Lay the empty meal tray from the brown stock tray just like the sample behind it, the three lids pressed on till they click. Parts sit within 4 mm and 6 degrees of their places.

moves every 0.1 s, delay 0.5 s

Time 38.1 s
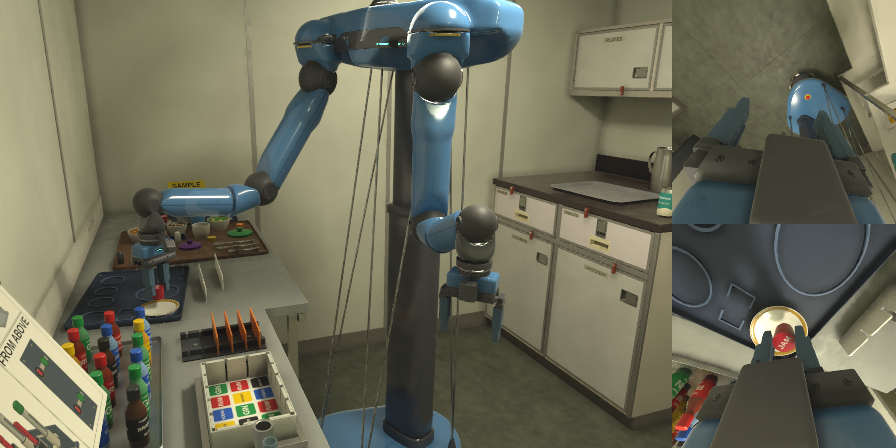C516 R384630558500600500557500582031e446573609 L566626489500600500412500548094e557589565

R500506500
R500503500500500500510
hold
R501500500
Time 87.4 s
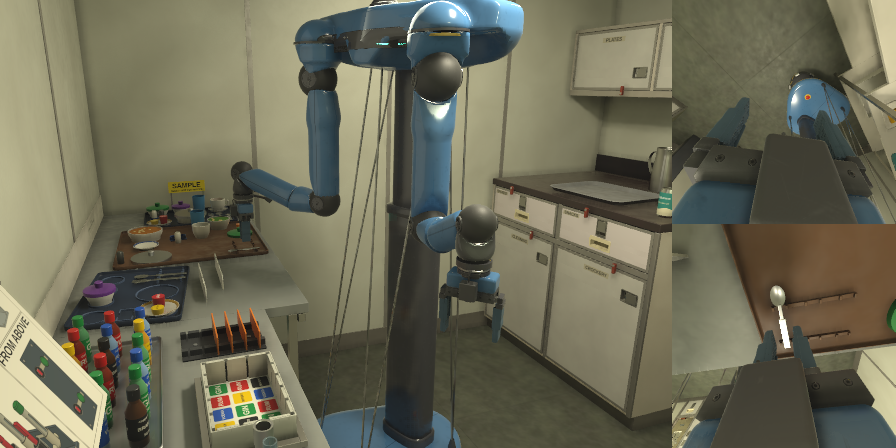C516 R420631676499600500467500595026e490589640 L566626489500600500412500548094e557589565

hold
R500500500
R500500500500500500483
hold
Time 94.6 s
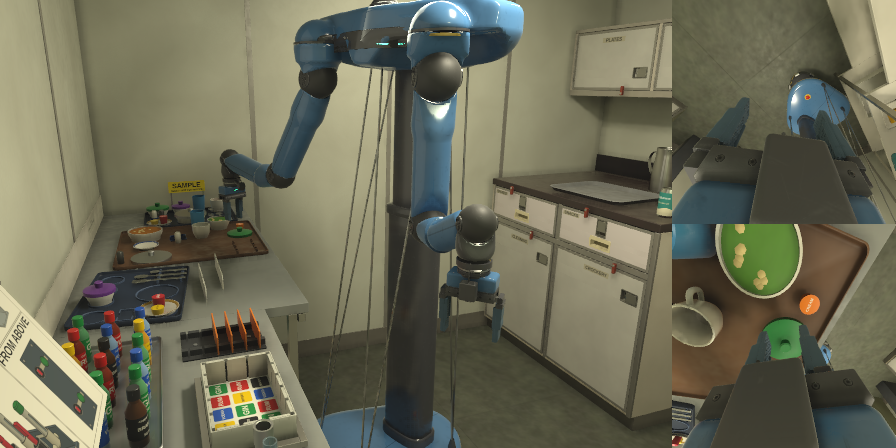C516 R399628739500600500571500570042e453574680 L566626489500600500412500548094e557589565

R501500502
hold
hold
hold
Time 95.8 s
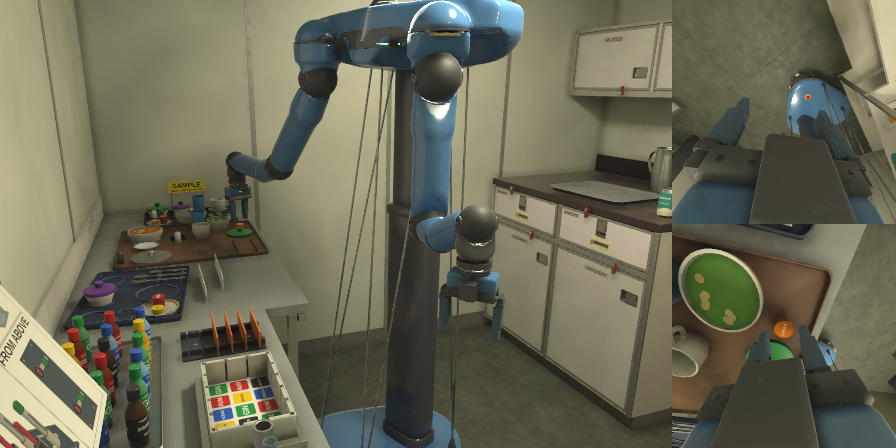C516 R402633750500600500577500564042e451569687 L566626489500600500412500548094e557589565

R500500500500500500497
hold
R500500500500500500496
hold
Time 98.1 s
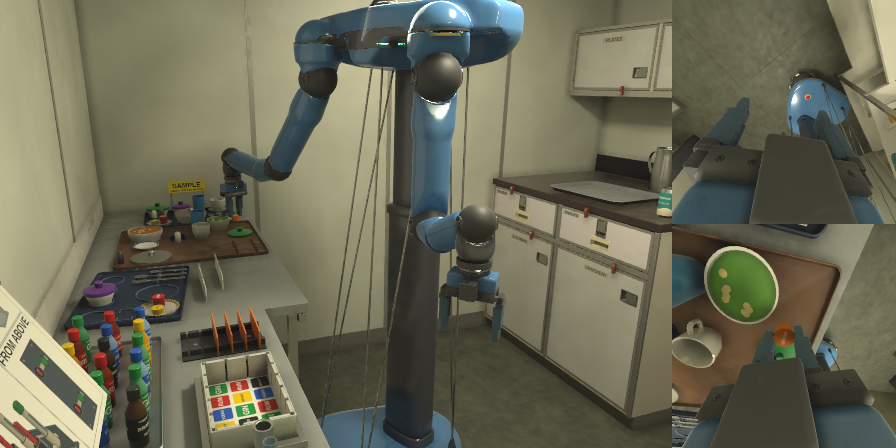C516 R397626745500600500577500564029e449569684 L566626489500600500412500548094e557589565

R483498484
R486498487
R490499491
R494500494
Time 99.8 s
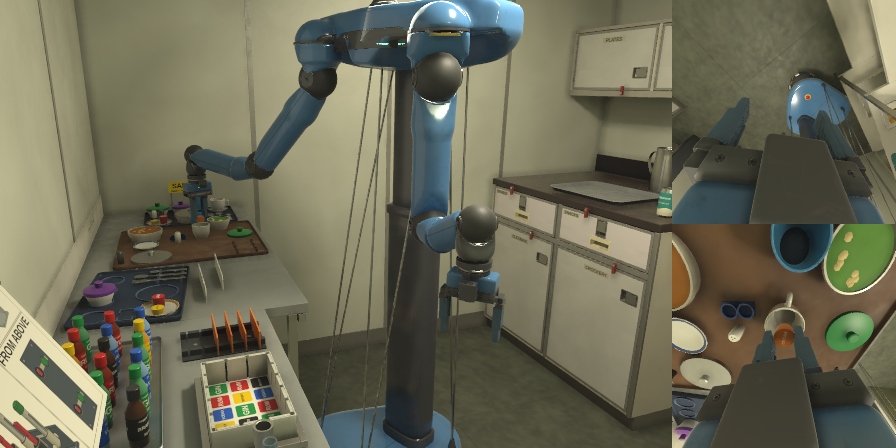C516 R370622721500600500578500563029e436566676 L566626489500600500412500548094e557589565

R500503500
hold
hold
hold
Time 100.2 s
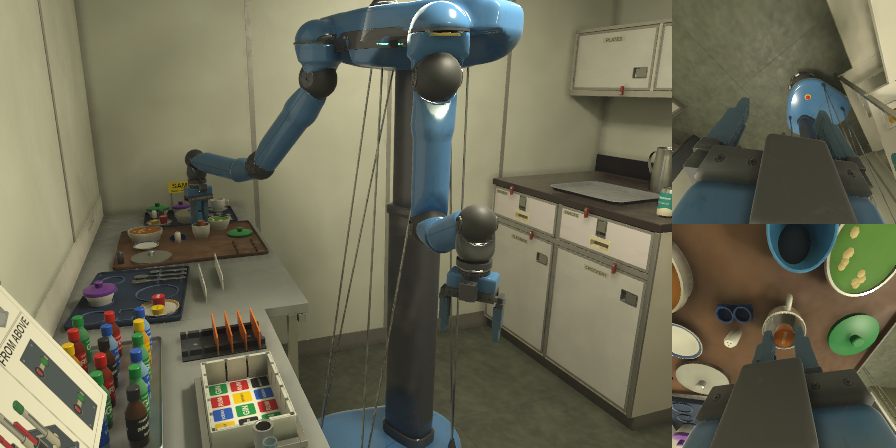C516 R371626721500600500578500562029e437566676 L566626489500600500412500548094e557589565

R500500500
R500502500
R500504500
R500505500
R500504500
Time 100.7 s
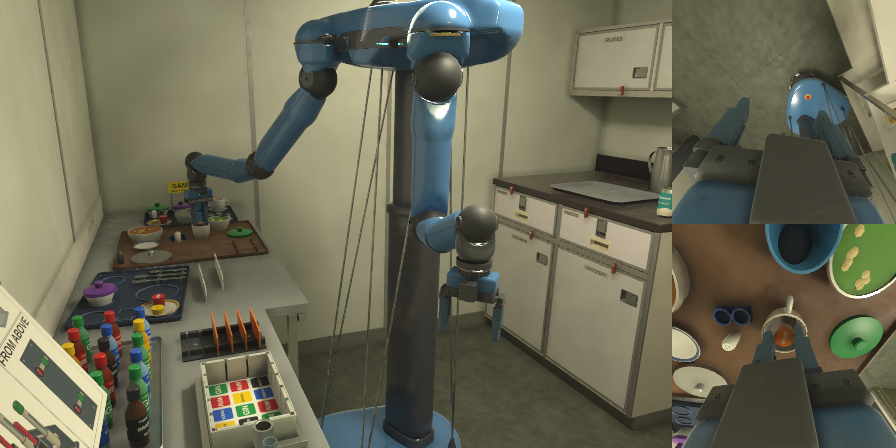C516 R371628721500600500578500562029e437566676 L566626489500600500412500548094e557589565

R501504500
R500505500
R500505500
R500504500
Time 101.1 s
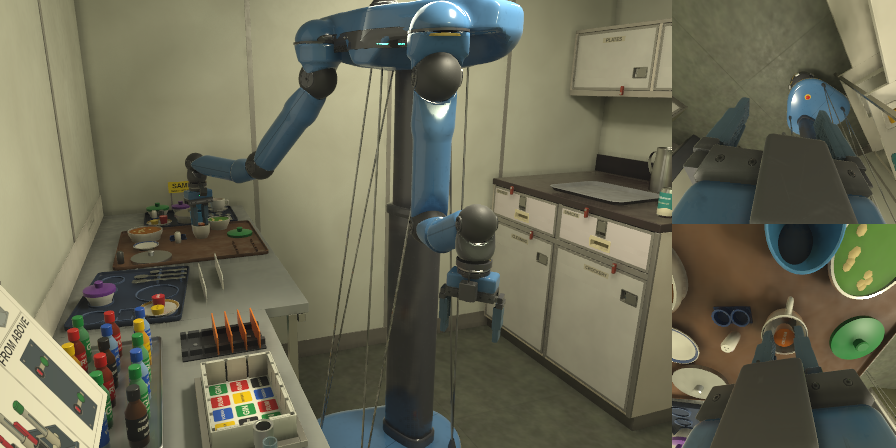C516 R370630721500600500578500562029e436566676 L566626489500600500412500548094e557589565

R501504500
R500503500
R500501500
hold
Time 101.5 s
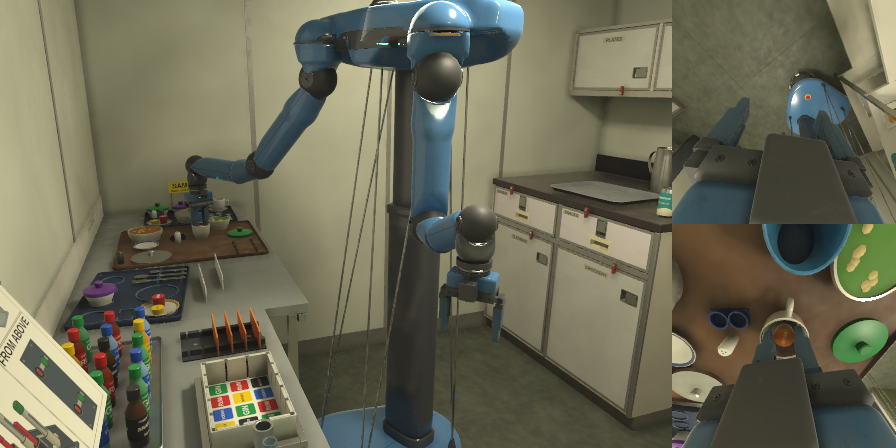C516 R370632721500600500578500562029e436566676 L566626489500600500412500548094e557589565

hold
R500500500500500500505
hold
hold
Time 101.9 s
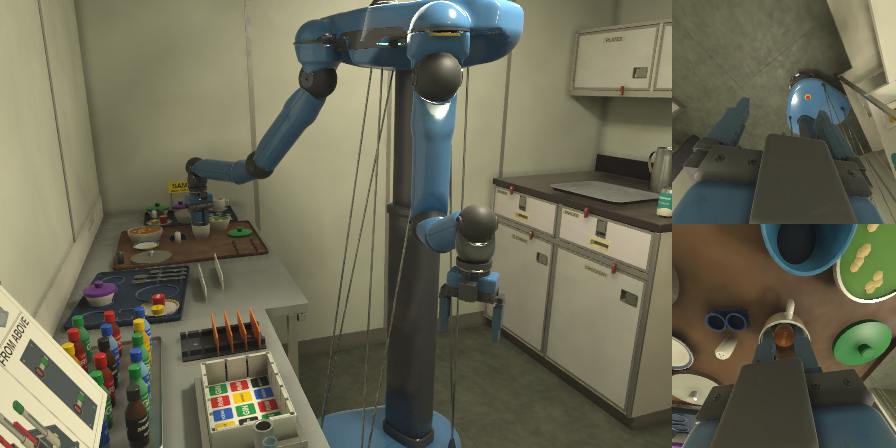C516 R371633721500600500578500562029e436566676 L566626489500600500412500548094e557589565

R500499500
hold
hold
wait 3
R500499500
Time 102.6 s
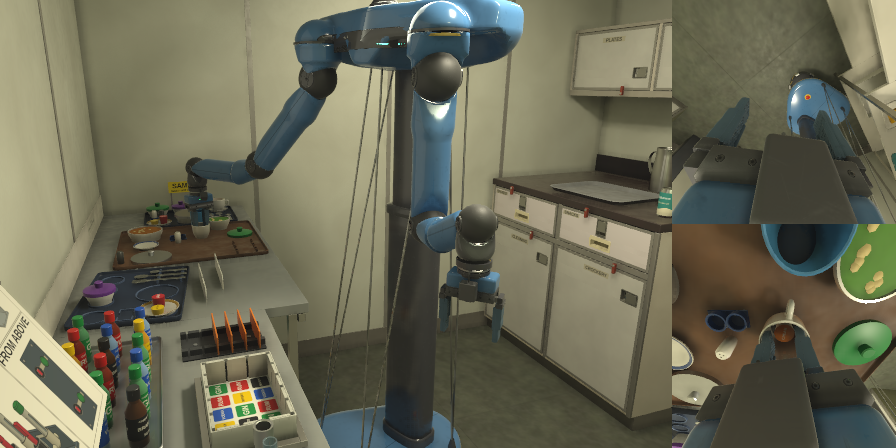C516 R371633721500600500578500562031e436566676 L566626489500600500412500548094e557589565

R500499500500500500497
hold
hold
R500499500500500500508
R500499500500500500497
hold
hold
R500499500
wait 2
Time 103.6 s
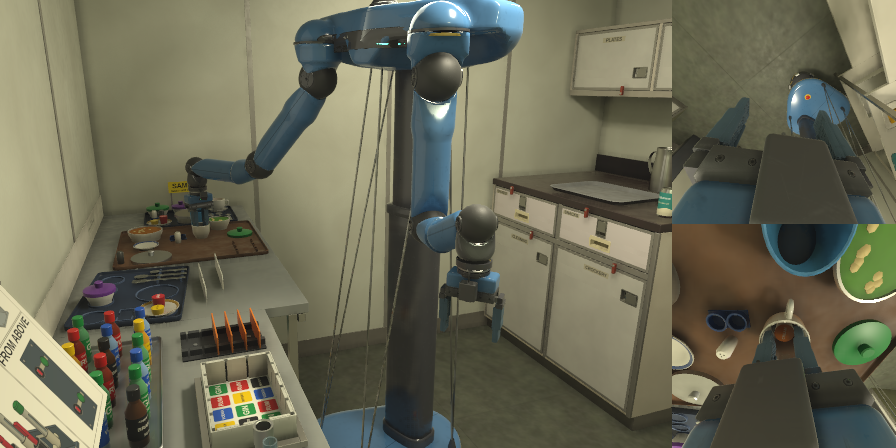C516 R370633721500600500578500562028e436566676 L566626489500600500412500548094e557589565

R501498500
R501491500
R500485500
R500482500
R500483500
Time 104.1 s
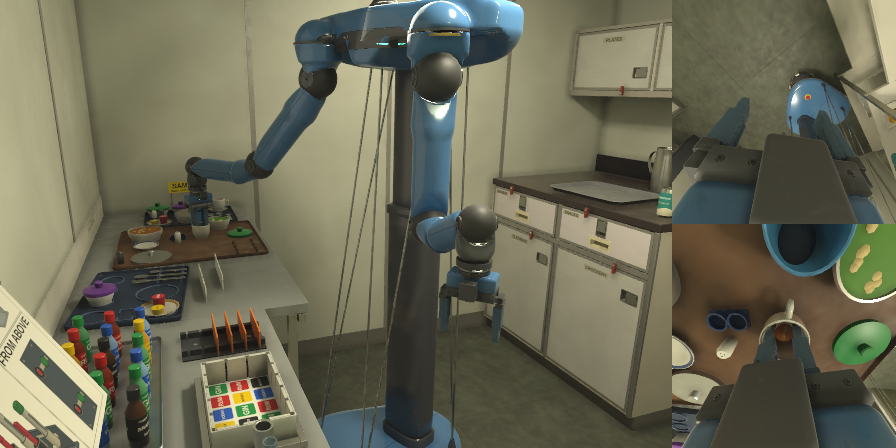C516 R370633721500600500578500562025e436566676 L566626489500600500412500548094e557589565

R500487500
R500491500
R500495500
R500497500
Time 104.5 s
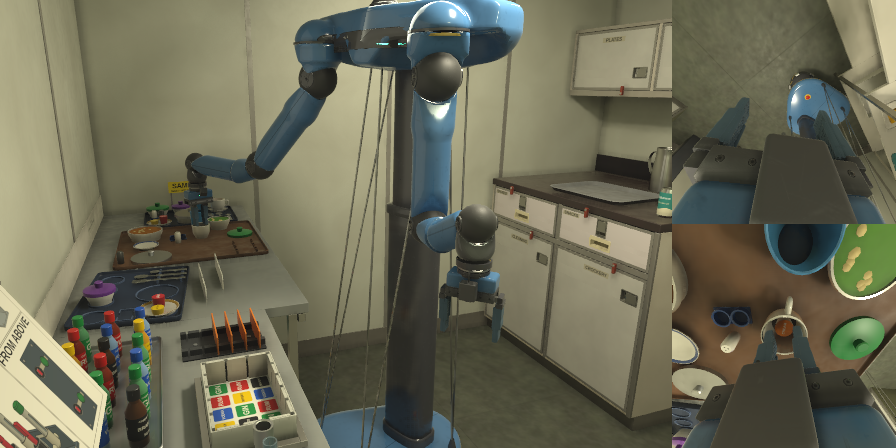C516 R371628721500600500578500562025e436566676 L566626489500600500412500548094e557589565

hold
hold
hold
R497500491501496501514
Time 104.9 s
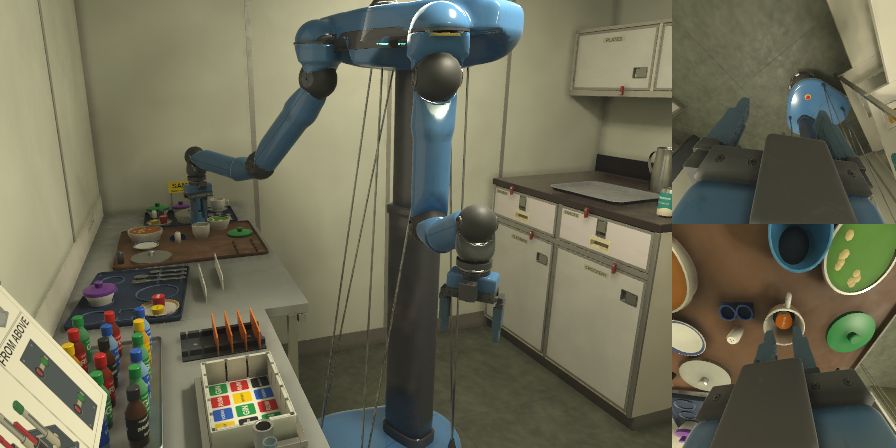C516 R371623721500600500578500562025e437566676 L566626489500600500412500548094e557589565

R493501481503493503500
R487502467505488505500
R481502454507483507500
R478502446507480509500
R477502442507479510500
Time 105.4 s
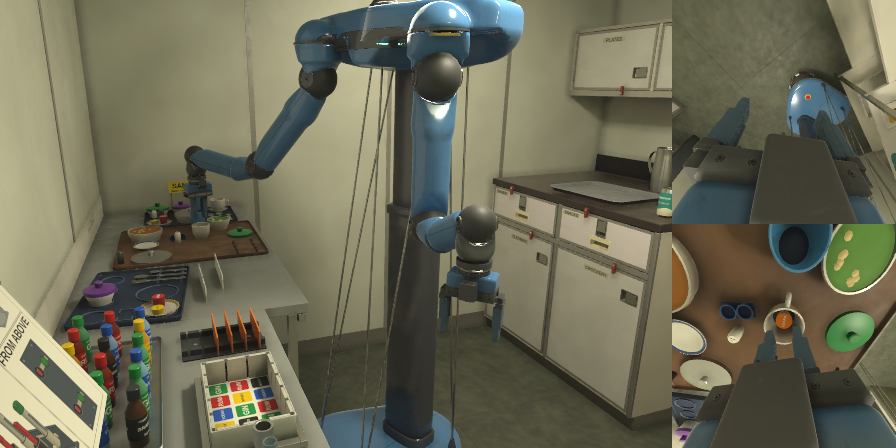C516 R370623721500600500578500562025e436566676 L566626489500600500412500548094e557589565

R477502442506479510500
R477502444505480510500
R479502450503482510500
R482502455502484509500
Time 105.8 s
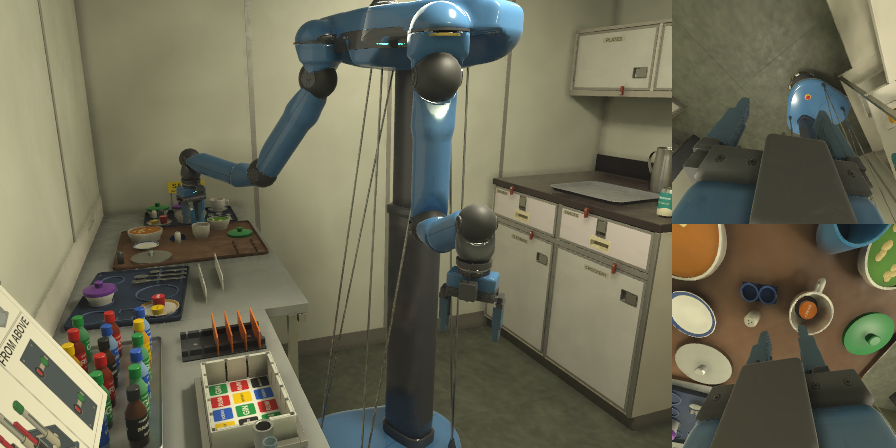C516 R366624710494600505568500573039e440572666 L566626489500600500412500548094e557589565

R485502462501486508500
R487500468501488507500
R491500475501491505500
R493501482500494504500
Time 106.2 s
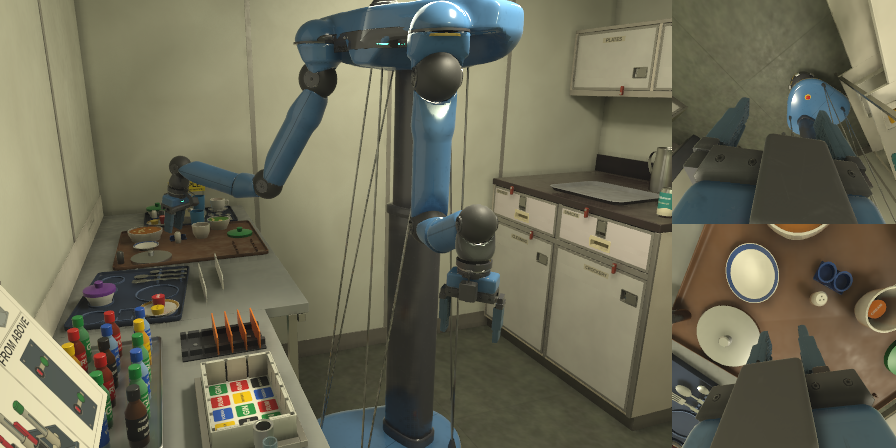C516 R356624685477597511542499591039e445578654 L566626489500600500412500548094e557589565

R495500487500495503500
R497500491500497502500
R498500495500498501500
R499500498
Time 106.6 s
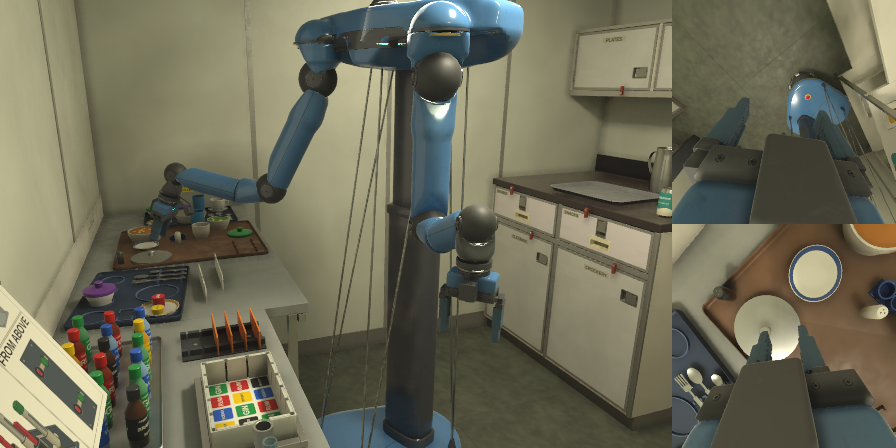C516 R347625665461592507518500598039e448580648 L566626489500600500412500548094e557589565

hold
hold
hold
hold
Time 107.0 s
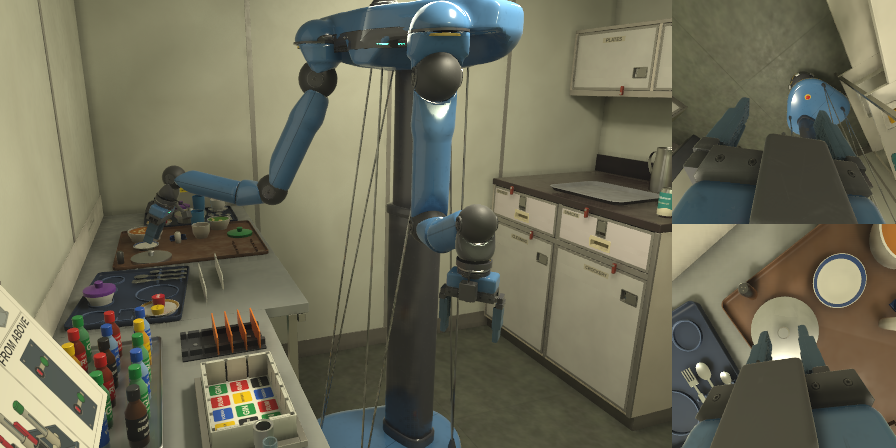C516 R345625659457590505511500599039e449581646 L566626489500600500412500548094e557589565

R500509500
R499519500
R499523500
R500521500
R500514500
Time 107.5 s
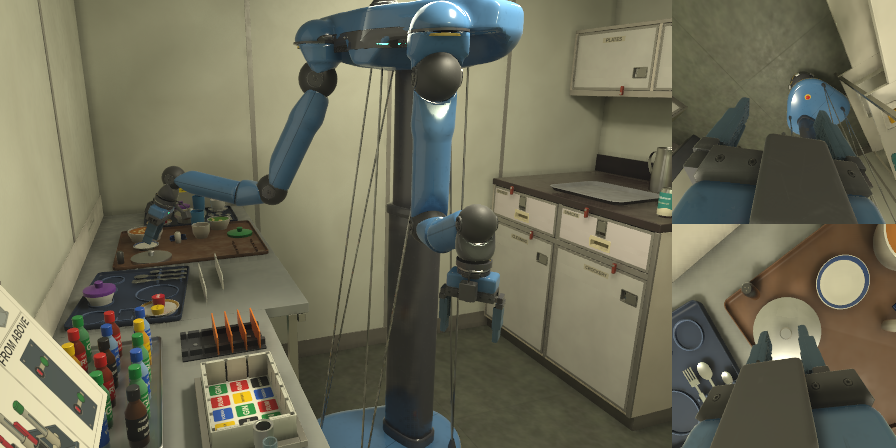C516 R344625658457590504510500600039e449581646 L566626489500600500412500548094e557589565

R500506500
R500502500
hold
hold
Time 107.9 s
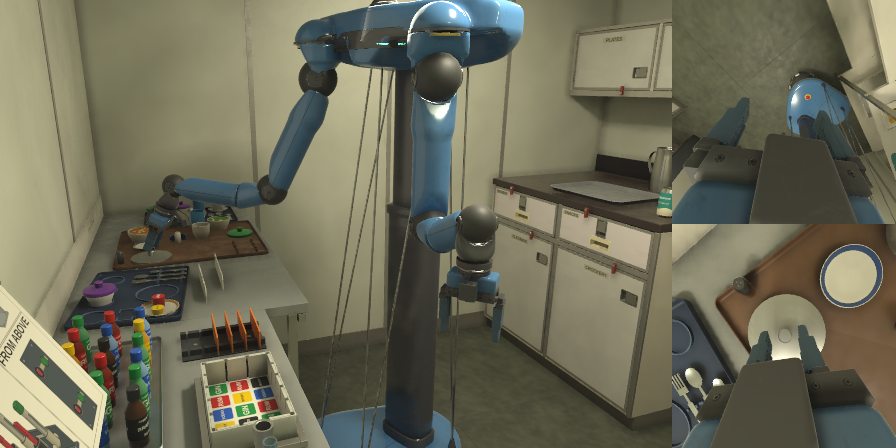C516 R344632658457590504510500600039e449581646 L566626489500600500412500548094e557589565

R500499500500500500470
hold
hold
hold
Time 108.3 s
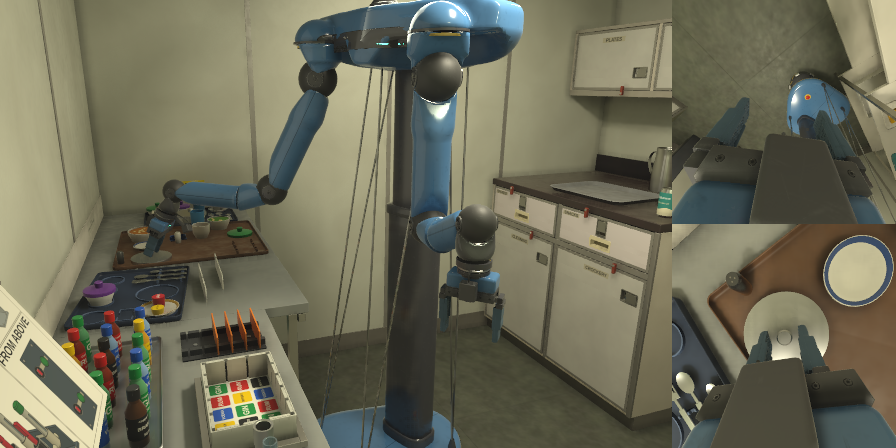C516 R344636658457590504510500600039e449581646 L566626489500600500412500548094e557589565

hold
hold
hold
hold
R500491501
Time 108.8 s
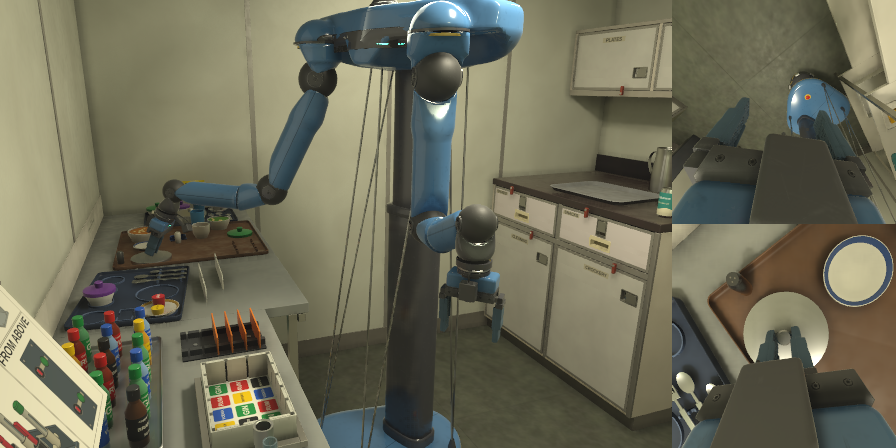C516 R344636658457590504510500600021e449581646 L566626489500600500412500548094e557589565

R499481503
R494470514500503500500
R489462527500506500500
R484459538500507500500
R481461544500508500500
R480462546500509500500
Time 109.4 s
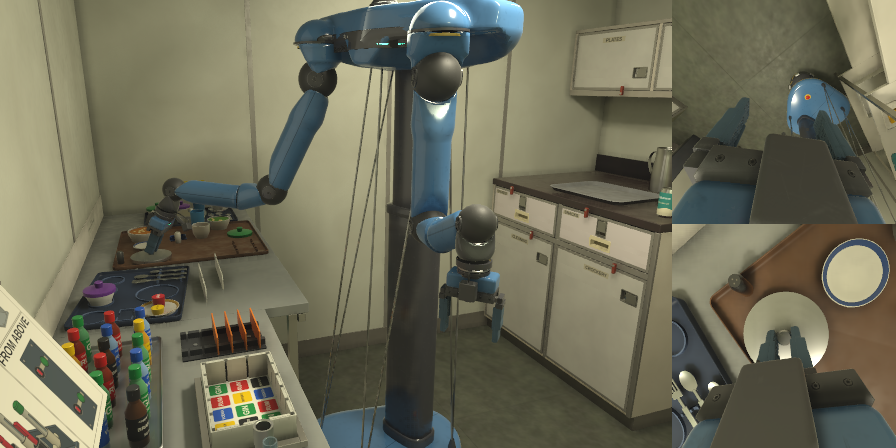C516 R344634658457590504510500600020e449581646 L566626489500600500412500548094e557589565

R481463544500509500500
R483466539500508500500
R486471533500507500500
R490478524500505501500
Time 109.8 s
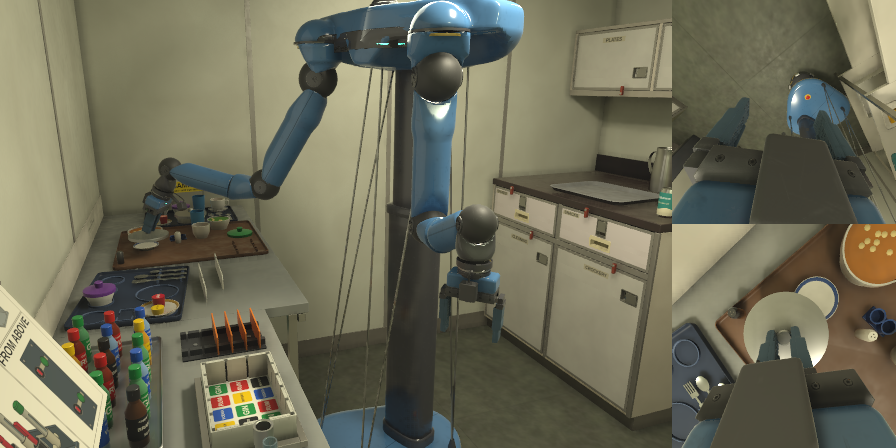C516 R339618671457590508518500598020e443578650 L566626489500600500412500548094e557589565

R493485516501503501500
R496492509501502500500
R498496504
R500498502
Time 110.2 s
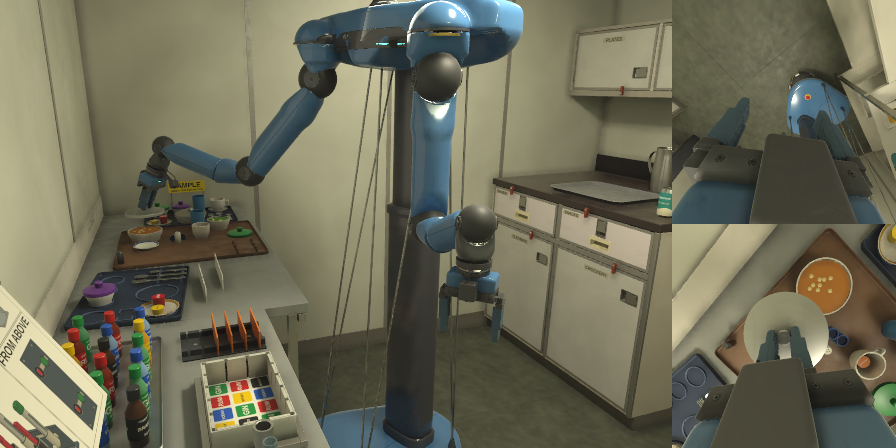C516 R331603690459590513530500595020e431568658 L566626489500600500412500548094e557589565

hold
hold
hold
R500501499 L500502500
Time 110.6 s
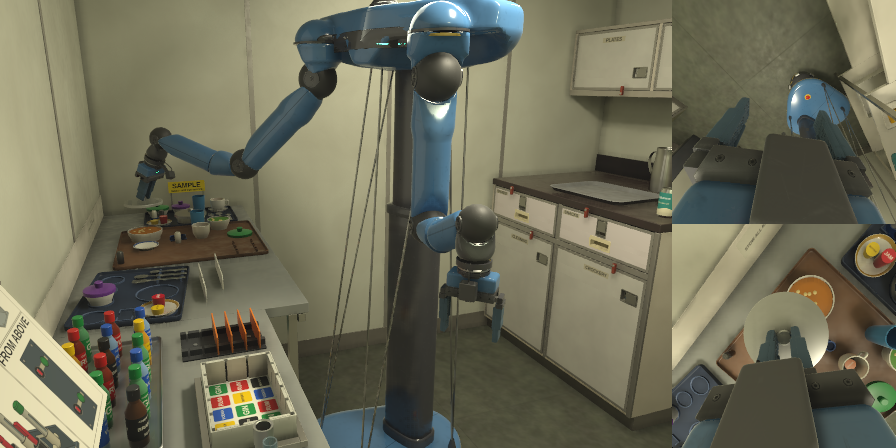C516 R328597696459590515535500594020e426563662 L566626489500600500412500548094e557589565

R500507499e500508500 L500508500e500508500
R500515500e500517500 L500515500e500517500
R500522500e500522500 L500521500e500522500
R500525500e501522500 L500526500e500521501
R500524500e501522500 L500525500e500520501
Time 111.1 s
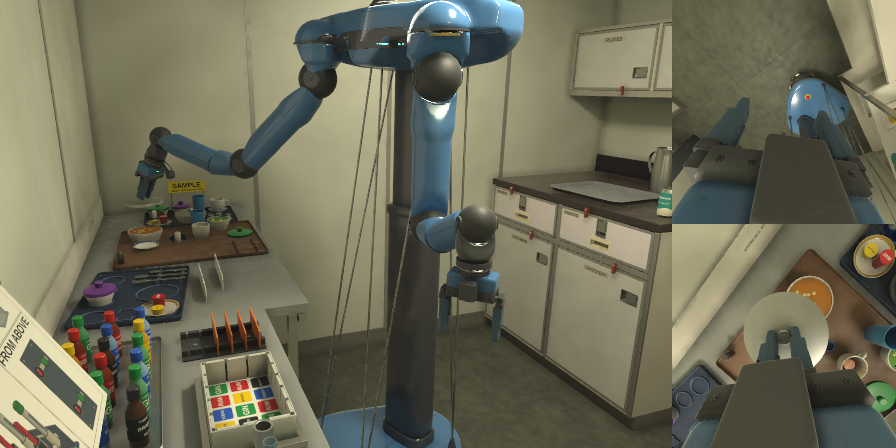C516 R328597696459590515535500594020e426563662 L566626489500600500412500548094e557589565

R500521500e501521500 L501522500e500520501
R501517500e500520500 L501519500e500520500
R501518500e500520500 L500519500e500520500
R500518500e500520500 L500519500e500520500
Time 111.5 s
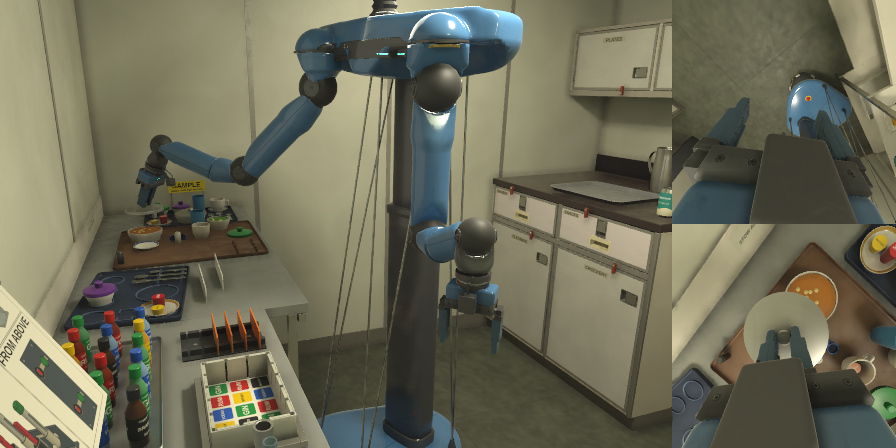C516 R328605696459590515535500594020e426569662 L566634489500600500412500548094e557595565

R500516500e499519500 L500517500e500520499
R500510500e499516501 L500510500e500518498
hold
L501500500
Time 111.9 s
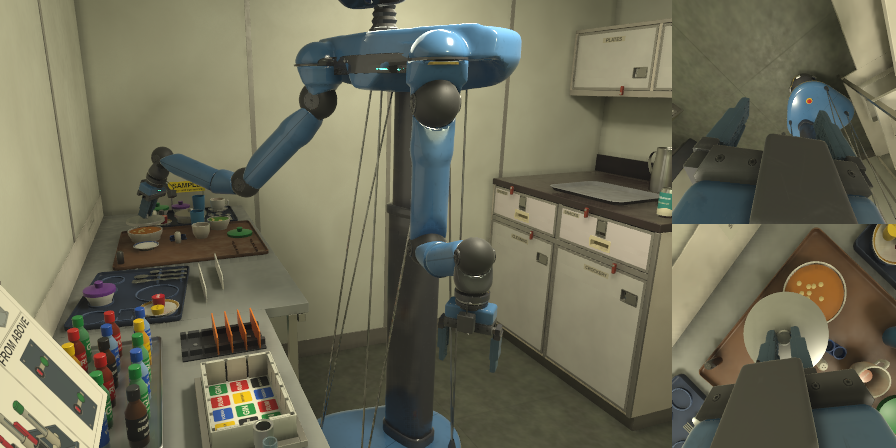C516 R328615696459590515535500594020e426578662 L566643489500600500412500548094e557604566

hold
hold
hold
R497501507
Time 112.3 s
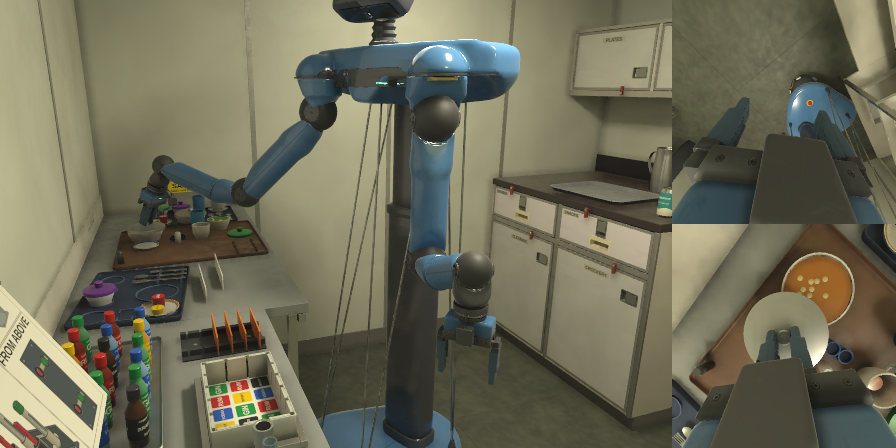C516 R328621696459590515535500594020e426586662 L566649489500600500412500548094e557612565

R493502516
R487503528
R483505538
R483509539
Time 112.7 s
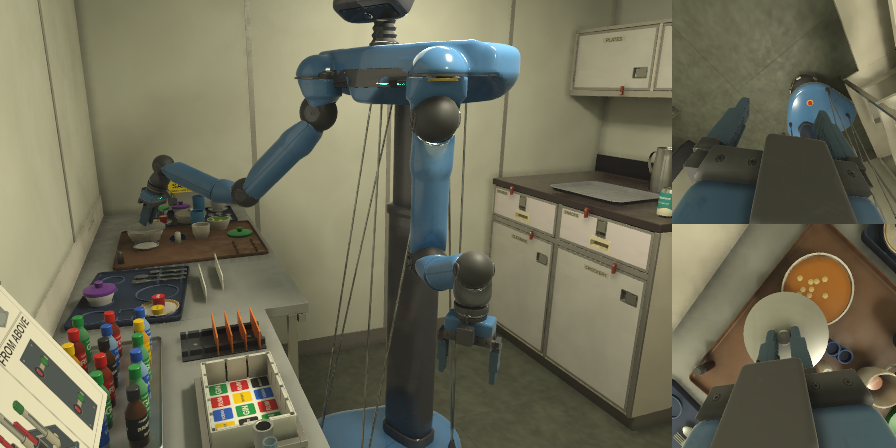C516 R328621696459590515535500594020e426587662 L566649489500600500412500548094e557613565

R485512534
R491512520500501501500
R497512507
R500513500
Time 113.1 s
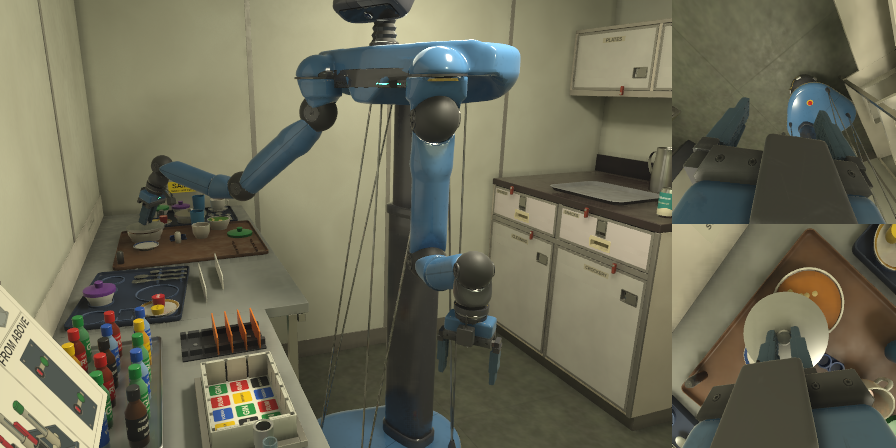C516 R325622703459590515535500594020e423582666 L566649489500600500412500548094e557613565

R501512499
R501514499
R501518499
R501518500
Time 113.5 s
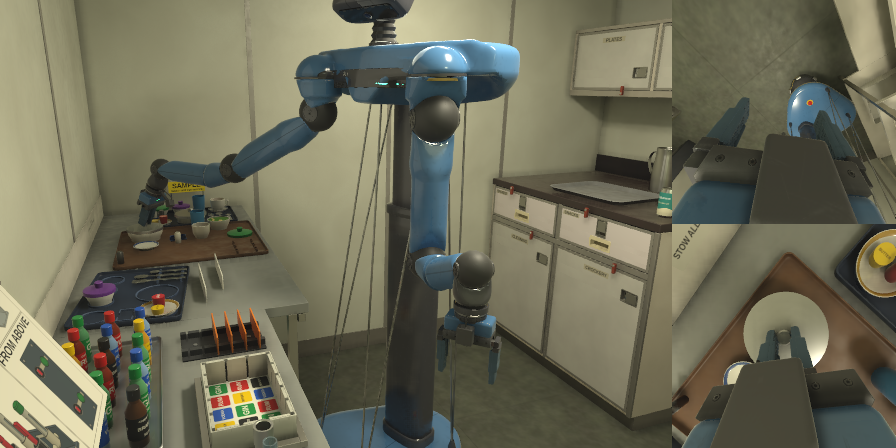C516 R319628717459590515535500593020e415568675 L566649489500600500412500548094e557613565

hold
hold
R502506499
R502496498499499497500
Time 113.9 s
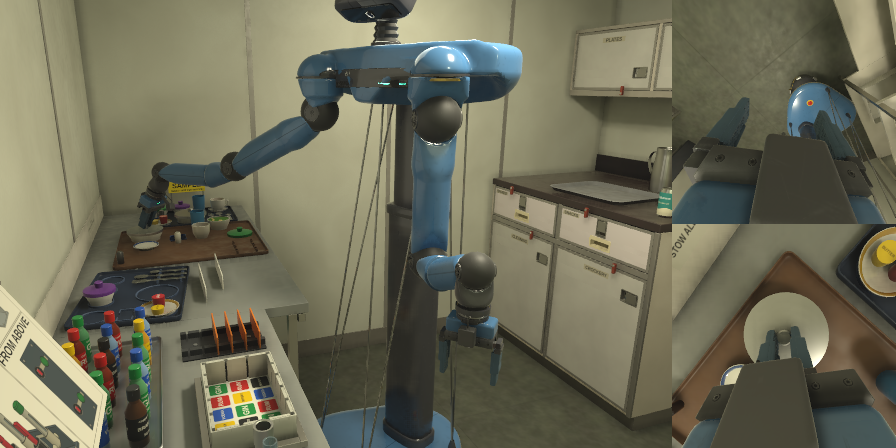C516 R319629717457589516536500593020e415567675 L567650488500600500412500548094e557613565

R505482489499498498500
R509470477500496500500
R516473464500494501500
R521484454500492501500
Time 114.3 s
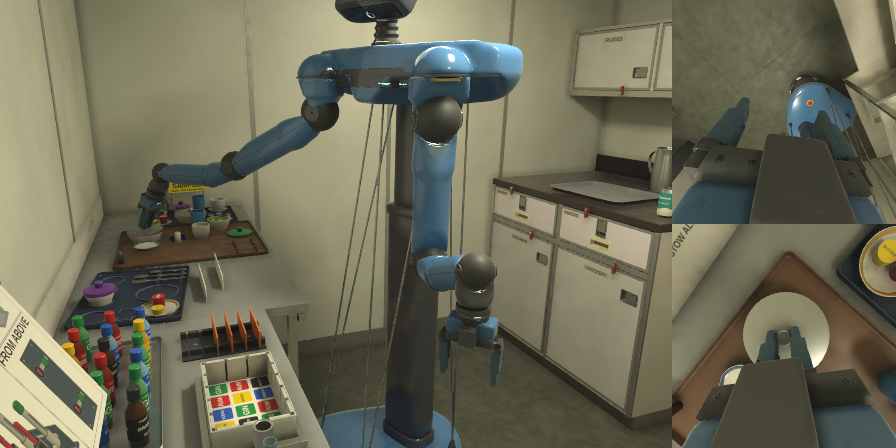C516 R319630717457589516536500593020e415567675 L567650488500600500412500548094e557613565

R522494449500491500500
R520498450500492500500
R519499451500492500500
R520499450500491501500
